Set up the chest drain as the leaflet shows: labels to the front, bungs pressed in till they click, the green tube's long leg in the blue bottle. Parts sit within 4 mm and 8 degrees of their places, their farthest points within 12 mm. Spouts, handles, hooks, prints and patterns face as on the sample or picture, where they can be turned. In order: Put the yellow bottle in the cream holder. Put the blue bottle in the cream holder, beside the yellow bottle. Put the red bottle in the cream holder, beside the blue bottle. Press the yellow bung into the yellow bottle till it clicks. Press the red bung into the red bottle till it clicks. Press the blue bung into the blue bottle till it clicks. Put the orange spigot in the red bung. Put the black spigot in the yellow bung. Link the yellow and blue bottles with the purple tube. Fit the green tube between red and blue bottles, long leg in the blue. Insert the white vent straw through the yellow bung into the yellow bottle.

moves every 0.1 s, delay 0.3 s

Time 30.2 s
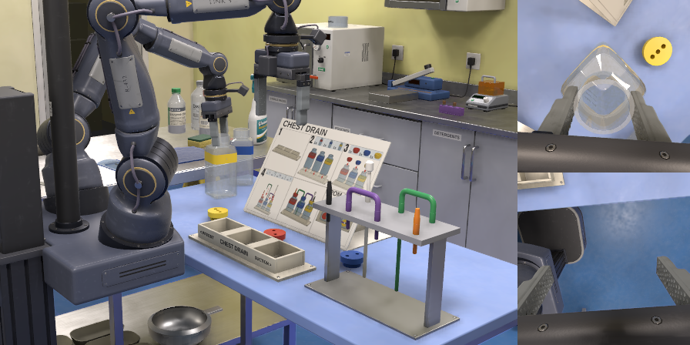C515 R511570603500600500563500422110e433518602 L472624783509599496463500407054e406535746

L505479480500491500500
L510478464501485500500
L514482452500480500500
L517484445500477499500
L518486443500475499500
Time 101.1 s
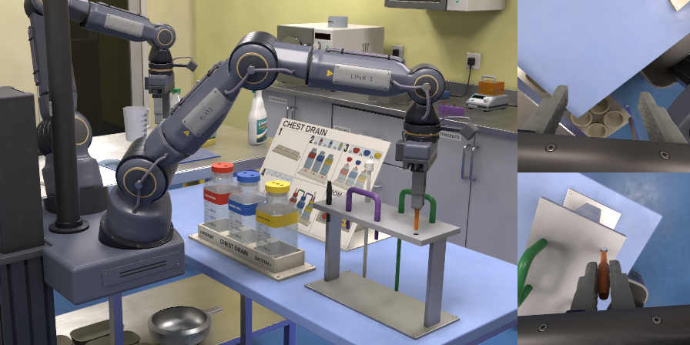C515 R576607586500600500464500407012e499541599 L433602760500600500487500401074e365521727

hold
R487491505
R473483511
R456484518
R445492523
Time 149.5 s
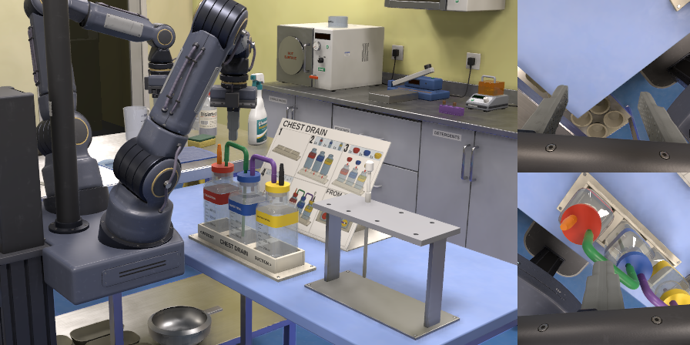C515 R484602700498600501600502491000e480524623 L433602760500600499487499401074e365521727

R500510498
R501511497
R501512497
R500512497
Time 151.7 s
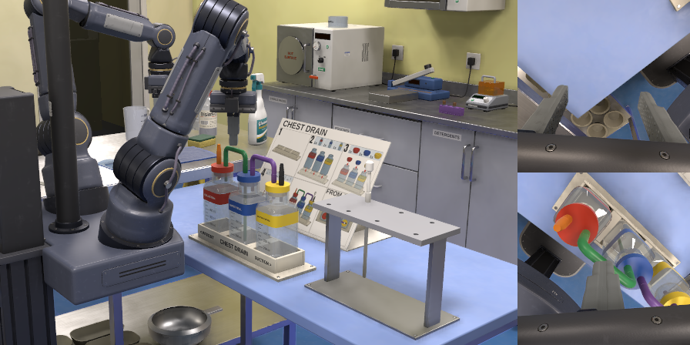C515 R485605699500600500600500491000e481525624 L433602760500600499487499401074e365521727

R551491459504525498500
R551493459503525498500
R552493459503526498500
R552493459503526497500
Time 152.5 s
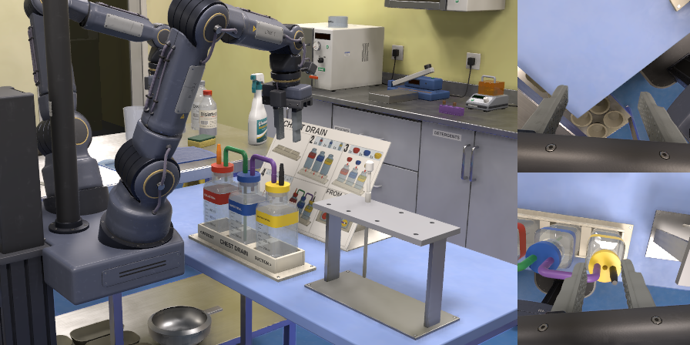C515 R521595671507600507576499435036e471522606 L433602760500600499487499401074e365521727

R551494459502525496500
R549497461501524496500
R538505469501519497500
R526512478501513498500
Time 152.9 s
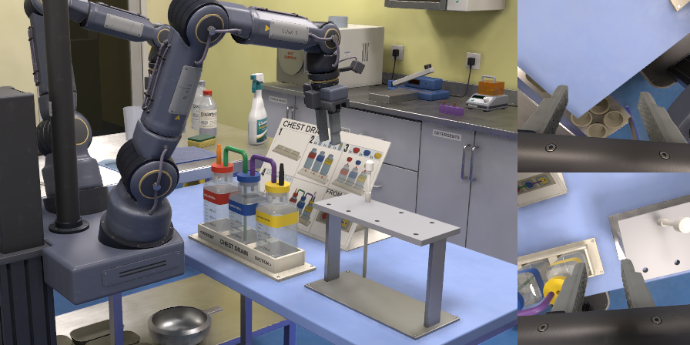C515 R543593653514599506545499411036e472522604 L433602760500600499487499401074e365521727

R513509489500507498500
R503503496500502499500
R498499500
hold
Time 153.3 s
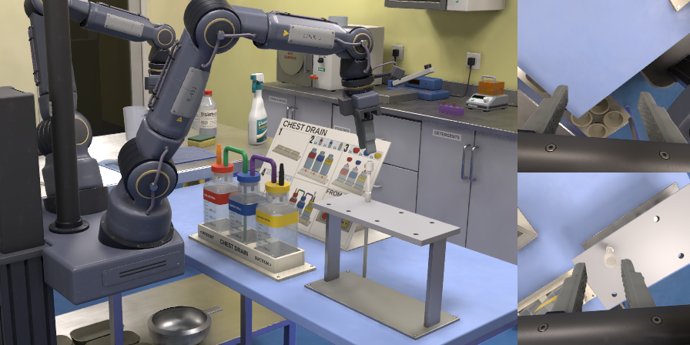C515 R560595639519598503517500401036e478525606 L433602760500600499487499401074e365521727

R499500500
R499506500
R498513499
R498515499
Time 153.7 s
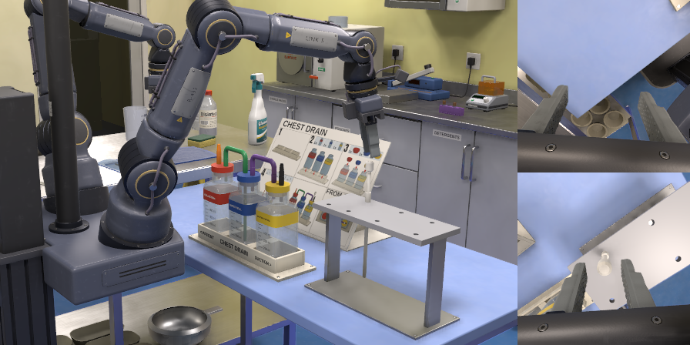C515 R561595638520598503515500401036e478525606 L433602760500600499487499401074e365521727

R498515499
R498515499e504502497
R498513499
R498507499
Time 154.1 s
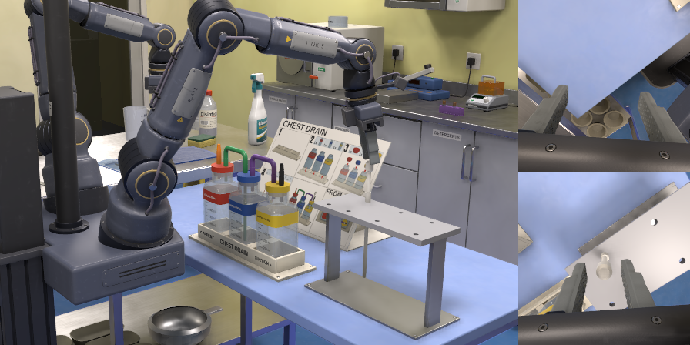C515 R561600638520598503515500401036e479525606 L433602760500600499487499401074e365521727

hold
hold
hold
R499499500500500500476
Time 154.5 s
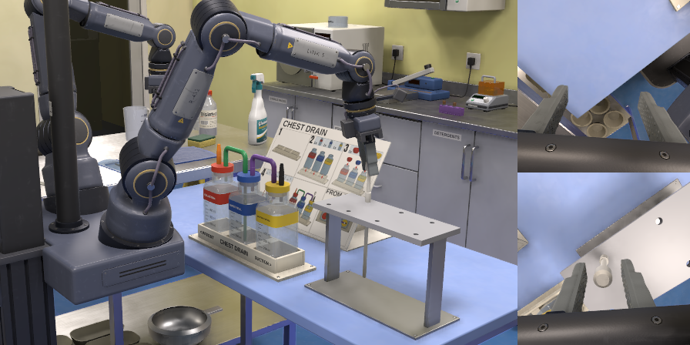C515 R561606638520598503515500401036e480526605 L433602760500600499487499401074e365521727

hold
hold
hold
hold
hold
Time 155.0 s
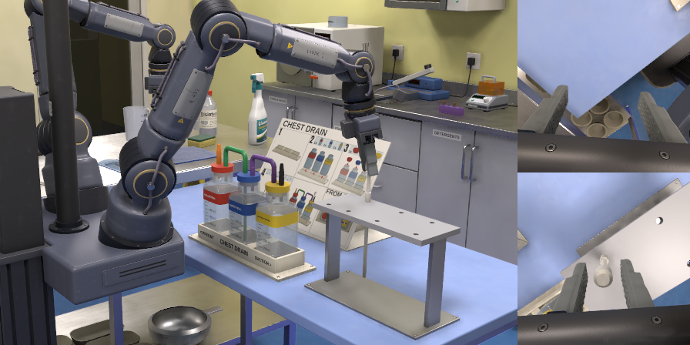C515 R561606638520598503515500401028e480526605 L433602760500600499487499401074e365521727

R499493500
R499483500
R499471500
R499462499
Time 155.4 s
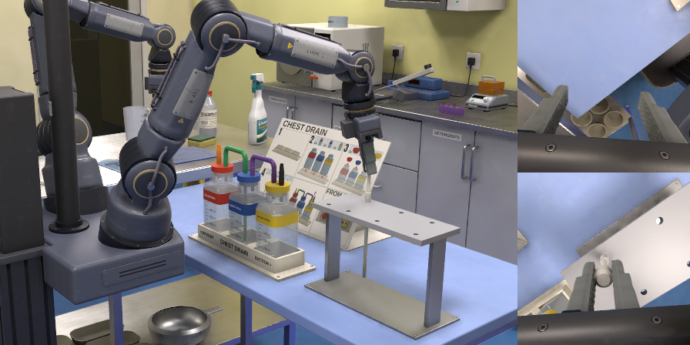C515 R561606638520598503515500401017e480526606 L433602760500600499487499401074e365521727

R498457499
R499457500
R499457500
R499456499
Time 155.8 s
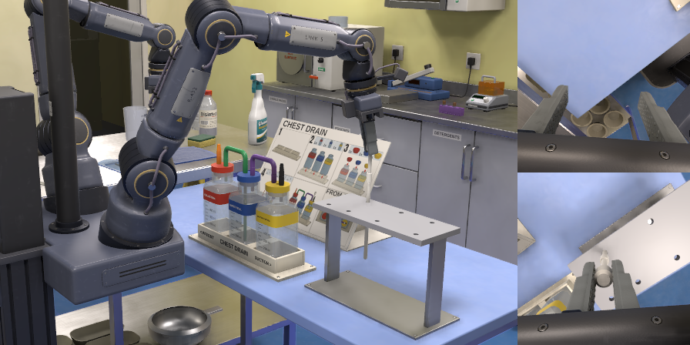C515 R561592638520598503515500401017e478525605 L433602760500600499487499401074e365521727

R499457500
R499457500
R499458500
R498463499
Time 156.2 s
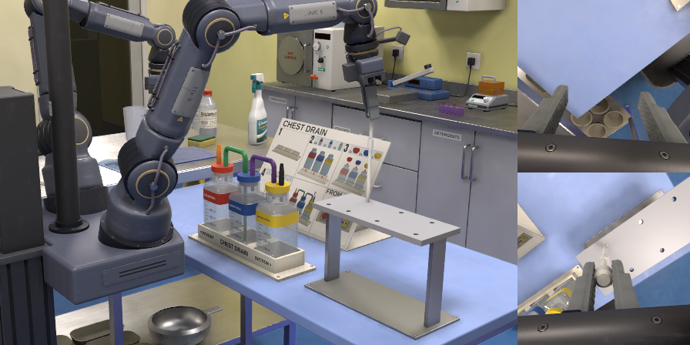C515 R561576638520598503515500401017e477524606 L433602760500600499487499401074e365521727

R498475499
R499489499
hold
hold
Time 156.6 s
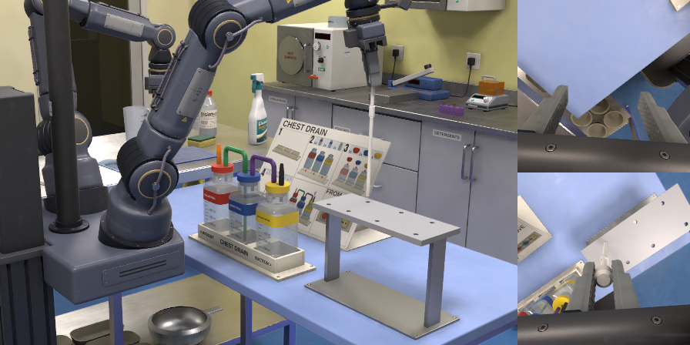C515 R561557638520598503515500401017e480525609 L433602760500600499487499401074e365521727

hold
R488492506
R476483513
R465476519
R458474523
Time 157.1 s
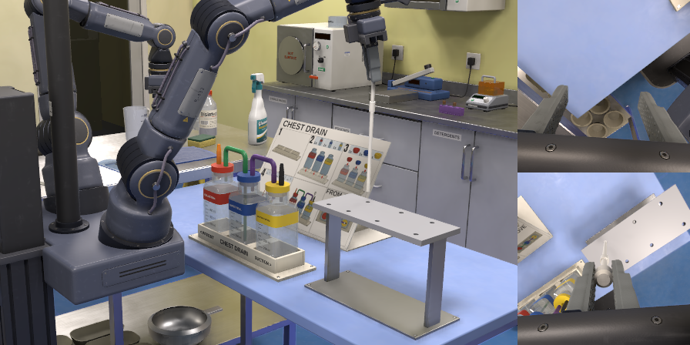C515 R561556638519598503515500401017e481525609 L433602760500600499487499401074e365521727

R453474526
R450476527
R448482528
R449490528500500501500
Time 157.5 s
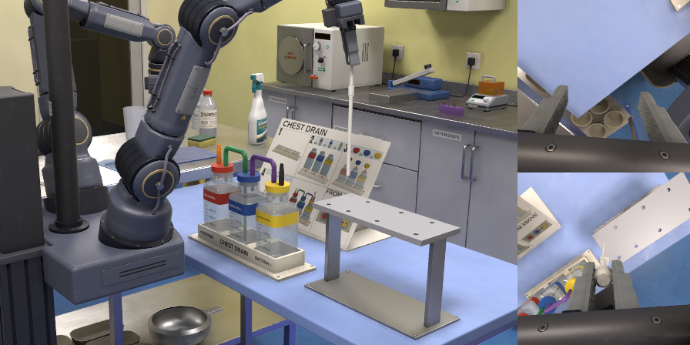C515 R548547646520598503515500401017e474523609 L433602760500600499487499401074e365521727

R451498526
R456507524
R468514517
R482516509
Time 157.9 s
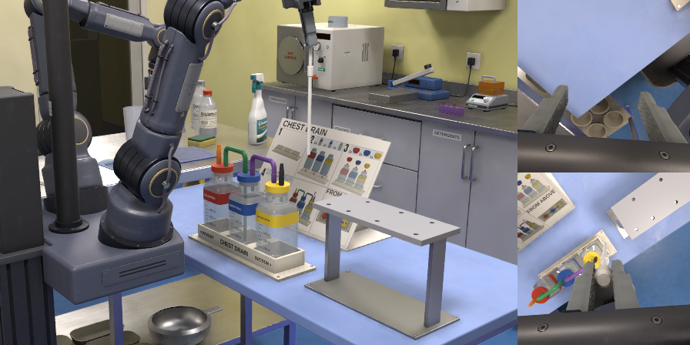C515 R526539658520598502515499401017e468521607 L433602760500600499487499401074e365521727

R492510503
R497503500500500501500
R499500499500500501500
hold
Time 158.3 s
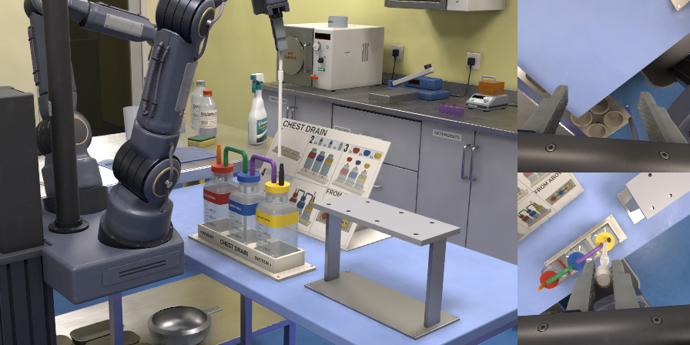C515 R512544667520598502515499401017e465520604 L433602760500600499487499401074e366521727

R499501499
R499509499
R499518499
R499523500
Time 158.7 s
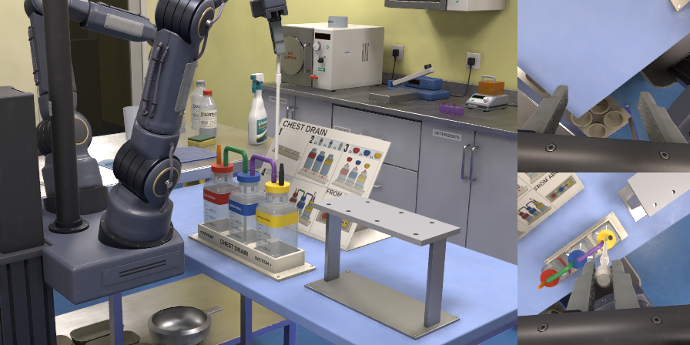C515 R512545667519598502515500401017e465520604 L433602760500600499487499401074e366521727

R499524500
R499521499
R499518498
R499514499
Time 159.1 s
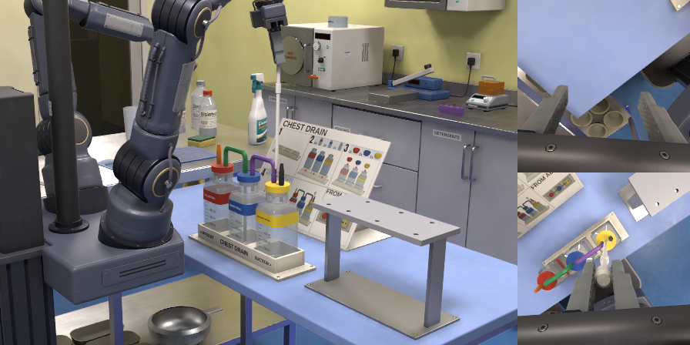C515 R512552667519598502515499401017e463520602 L433602760500600499487499401074e366521727

R499510499
R499508499
R500508499
hold
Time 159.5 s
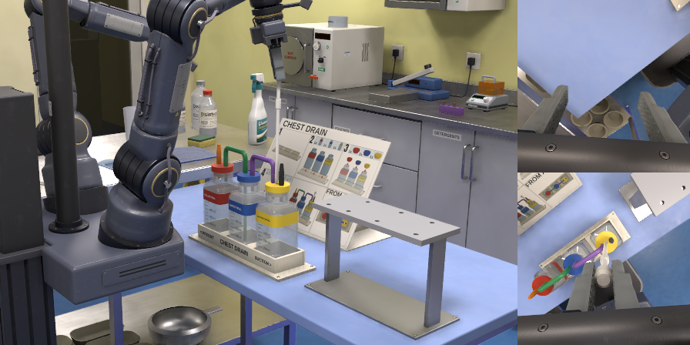C515 R512559667519598503515500401017e462520600 L433602760500600499487499401074e366521727

hold
R499509499
R499512498
R499512498
hold
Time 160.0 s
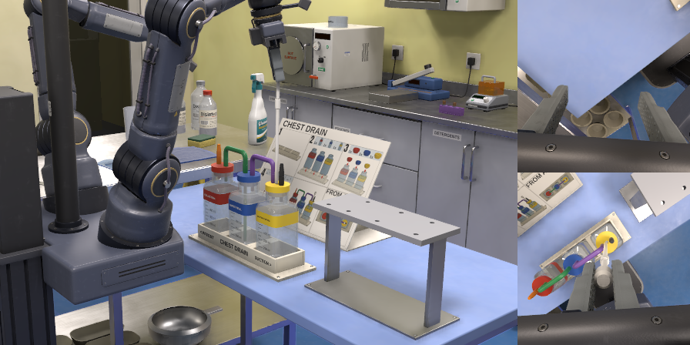C515 R512560667519598503515500401017e461520600 L433602760500600499487499401074e366521727

hold
R501507499
R501502499
R500496499
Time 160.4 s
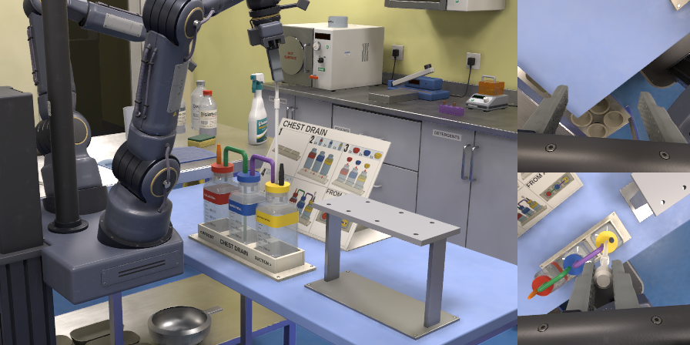C515 R511560667520598503515500401017e461520599 L432602760500600499487499401074e366521727

R499492499
R499492499
hold
hold
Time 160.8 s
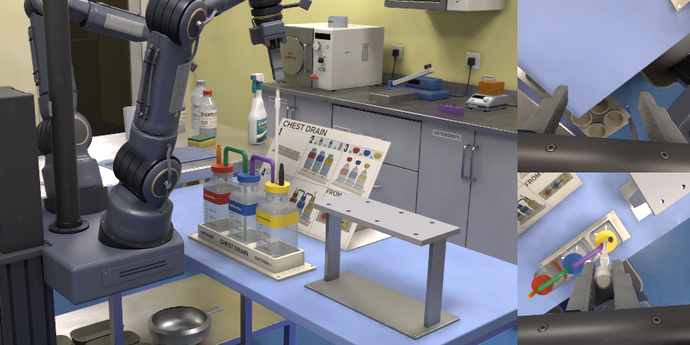C515 R511559666519598503515500401017e461520600 L433602760500600499487499401074e366521727

hold
R499505500
R499511501
R500511500
R499508499
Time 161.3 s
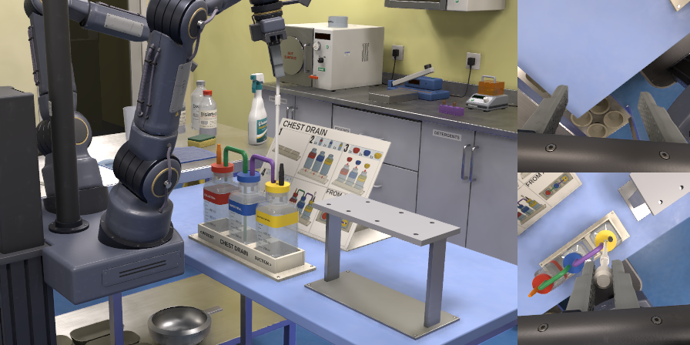C515 R511558666519598502515500401017e462520600 L433602760500600499487499401074e366521727

R500509499
hold
R501509500
hold
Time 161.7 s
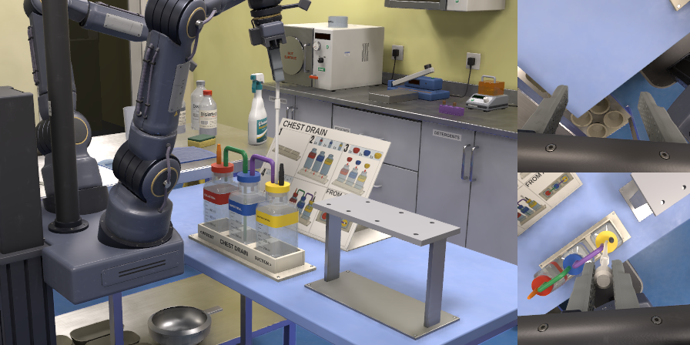C515 R511560667519598503515500401017e461520600 L433602760500600499487499401074e366521727

hold
R499512499
R499514498
R499514498
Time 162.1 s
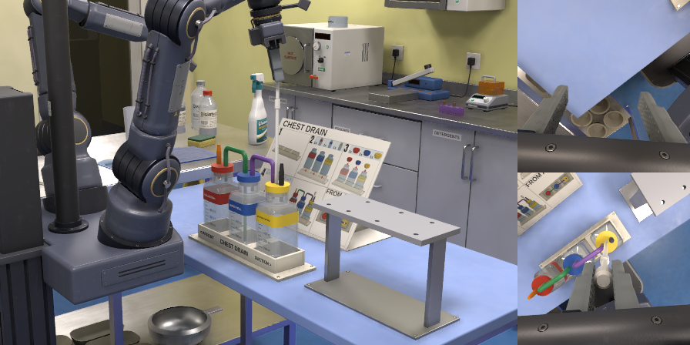C515 R511560667519598503515500401017e461520600 L433602760500600499487499401074e366521727

hold
hold
R501509499
R501503499
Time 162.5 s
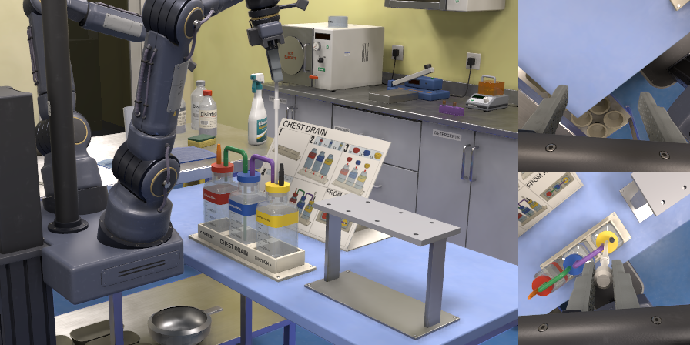C515 R511560667520598503515500401017e461520599 L432602760500600499487499401074e366521727

R501497499
R500492499
R498492499
hold
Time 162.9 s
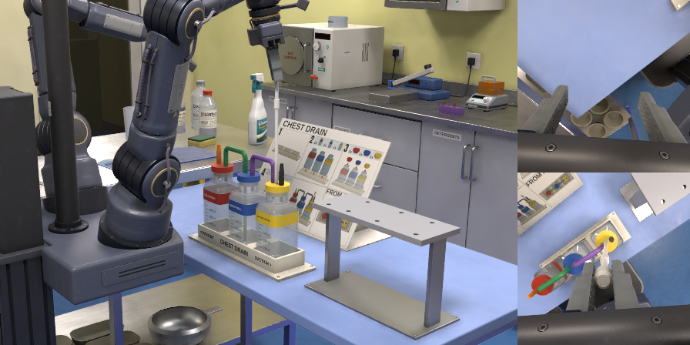C515 R511560667519598503515500401017e461520599 L433602760500600499487499401074e366521727

R499499499
hold
R500500499
R501505500
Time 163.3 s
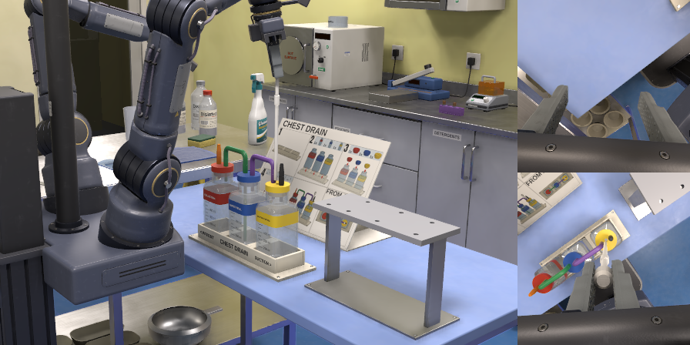C515 R511558667519598502515500401017e462520600 L433602760500600499487499401074e366521727

R502510501
R502510500
R500508499
hold
R500509499
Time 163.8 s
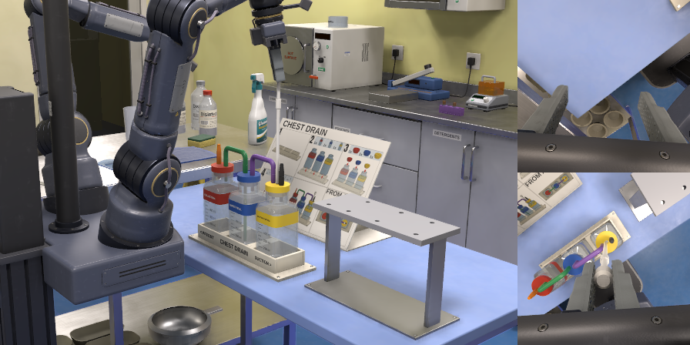C515 R512560667519598503515500401017e462520600 L433602760500600499487499401074e366521727

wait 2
R500511499
R499514498
hold
R500514499
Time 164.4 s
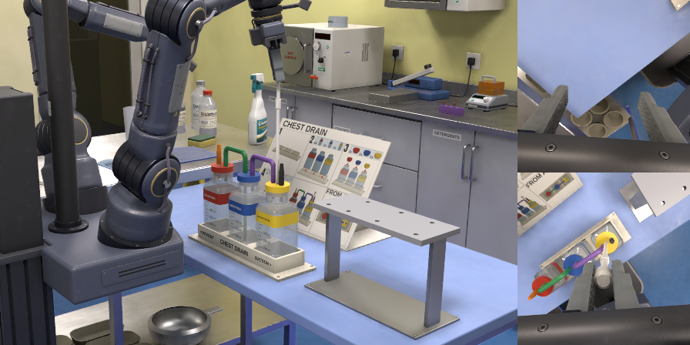C515 R512560667519598503515500401017e461520600 L433602760500600499487499401074e366521727

hold
hold
R501509499
R501503499
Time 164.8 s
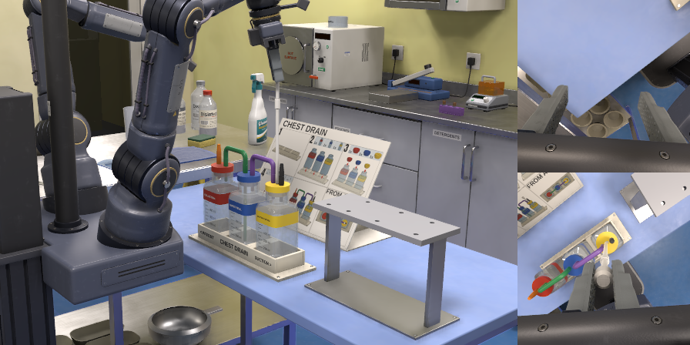C515 R511560667520598503515500401017e461520599 L432602760500600499487499401074e366521727

R500497499
R499492499
R499492499
R499496499
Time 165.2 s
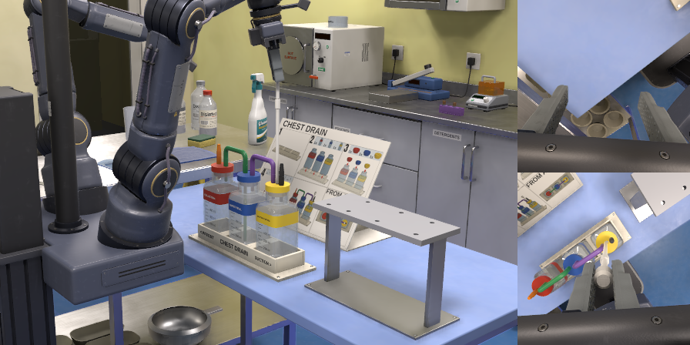C515 R511560667520598503515500401017e461520599 L433602760500600499487499401074e366521727

hold
hold
R497505499
R496510499
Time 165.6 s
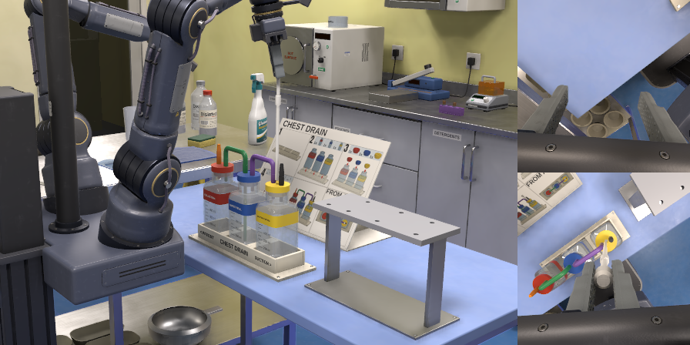C515 R512558667519598502515500401017e462520600 L433602760500600499487499401074e366521727

R498510499
R499508499
hold
R500509500
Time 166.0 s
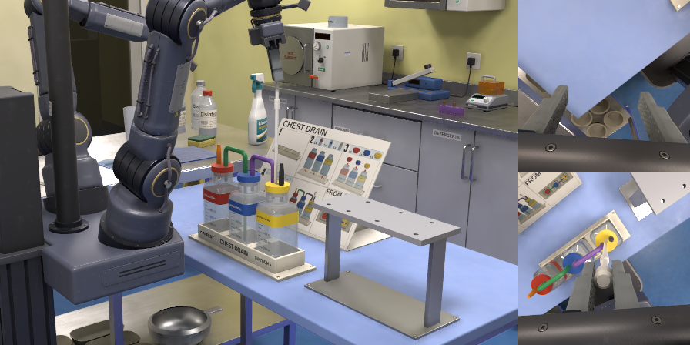C515 R511560667519598503515500401017e461520600 L433602760500600499487499401074e366521727

hold
hold
R499511499
R498514498
hold
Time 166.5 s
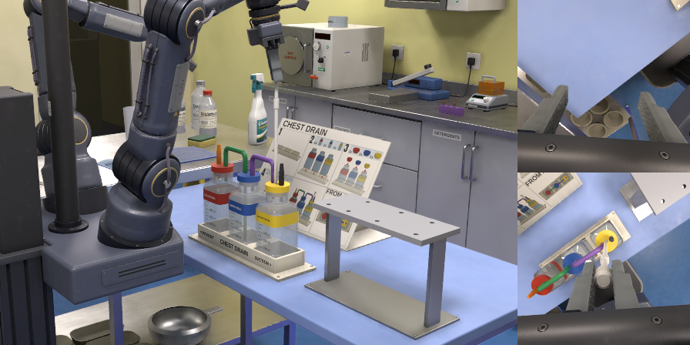C515 R510560667520598503515500401017e461520599 L433602760500600499487499401074e366521727

hold
hold
hold
R500504499
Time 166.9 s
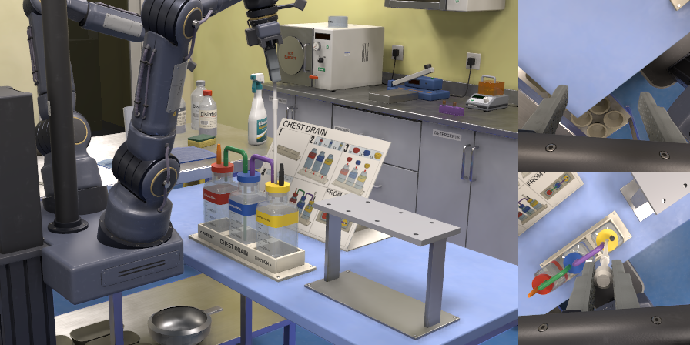C515 R510560667520598503515500401018e460520598 L432602760500600499487499401074e366521727

R500499499
R500494499
R499491499
R498493499
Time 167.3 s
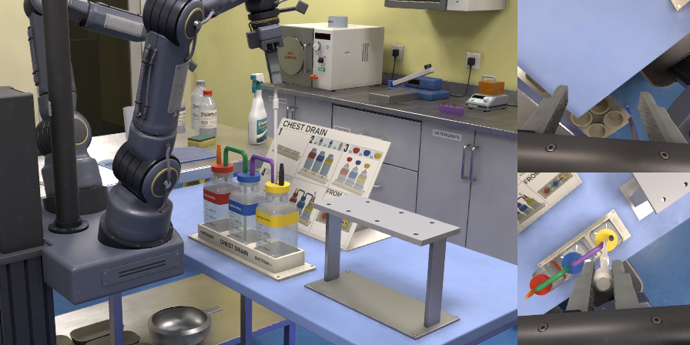C515 R510562667519598503515500401017e460520599 L433602760500600499487499401074e366521727

hold
hold
hold
hold
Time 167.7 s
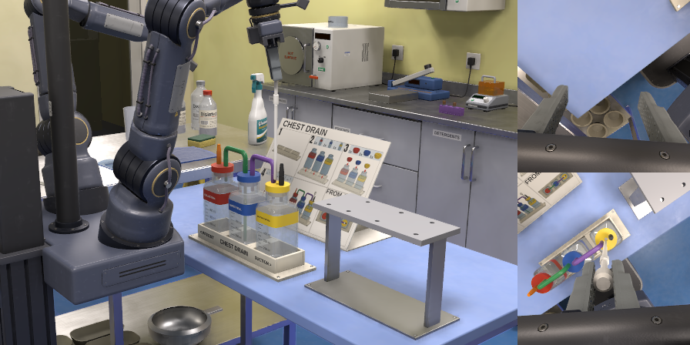C515 R510559667519598502515500401017e461520599 L433602760500600499487499401074e366521727

R504504500
R508509500501500501500
R506511500
R502509499
R499507499
hold
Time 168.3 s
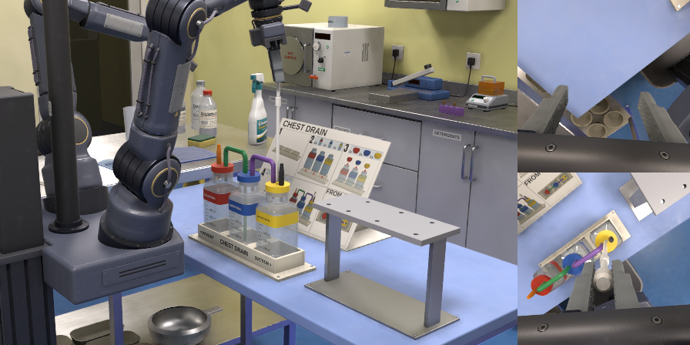C515 R512561667518598503515500401017e461520600 L433602760500600499487499401074e366521727

hold
hold
R499510498
R499512497
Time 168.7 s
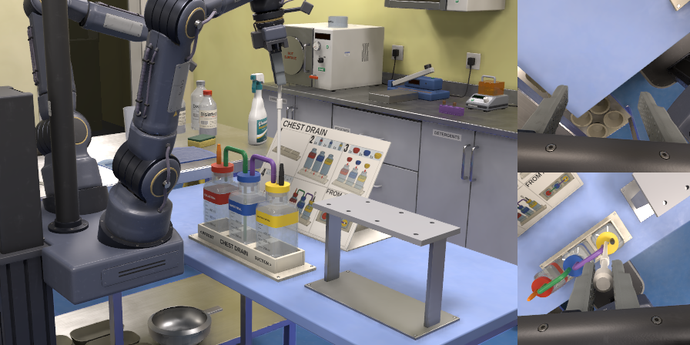C515 R512562667519598504515501401017e461520600 L433602760500600499487499401074e366521727

R499511497
R500509498
hold
hold
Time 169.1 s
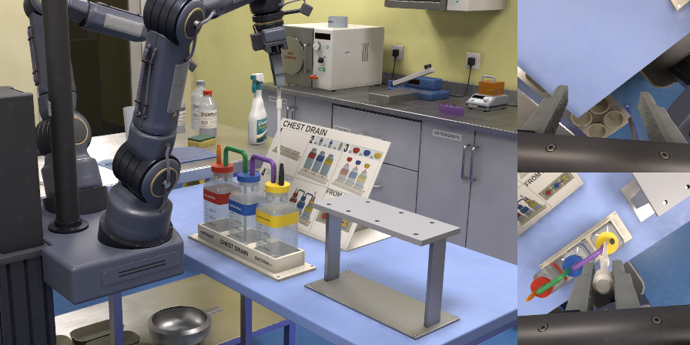C515 R512563666519598504515501401018e461520599 L433602760500600499487499401074e366521727

R498517499499500501490
R497527500
R498534499
R499537499
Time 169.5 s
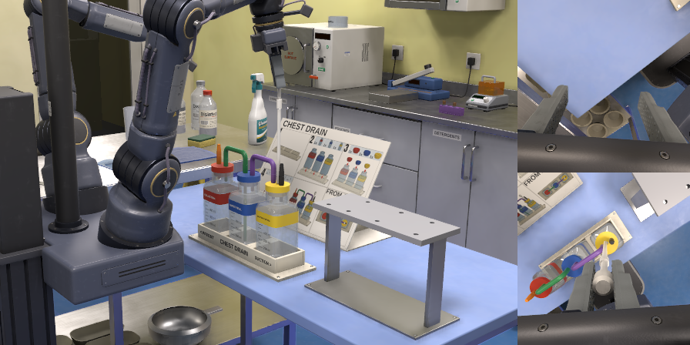C515 R512563666518598504515501401017e461520599 L433602760500600499487499401074e366521727

R500541499
R501544499
R501549499
R504501501500500500500
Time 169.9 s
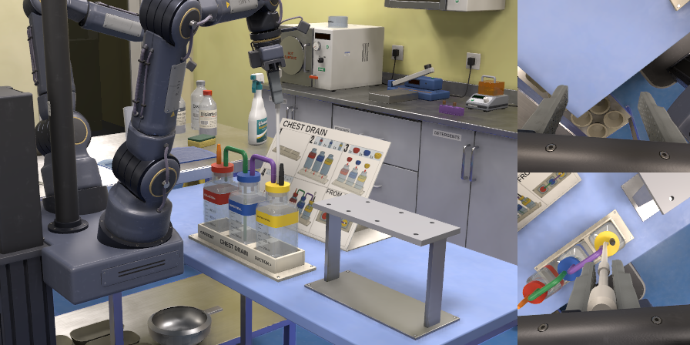C515 R511574667519598504515501401017e460520598 L432602760500600499487500401074e366521727

hold
hold
hold
hold
